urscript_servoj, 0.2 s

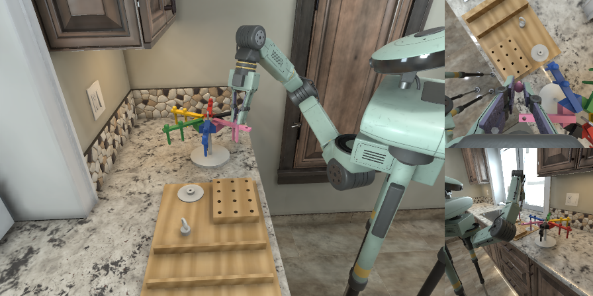R joints 41 112 -45 96 130 -110 -14, 573 140 271, -2 32 -95, 100 5 0, 16. Torso joints 602. Base. Camera 146 832 654, 49 -70 -52, -82 -57 -2
servoj([0.7203, 1.9619, -0.7786, 1.6754, 2.2734, -1.9211, -0.2408])
rq_move(220)
set_torso([0.602])
set_base([0.000, 0.000, 0.0000])

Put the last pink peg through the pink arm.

servoj([0.7899, 1.9639, -0.7452, 1.6063, 2.2855, -2.0037, -0.3303])
rq_move(230)
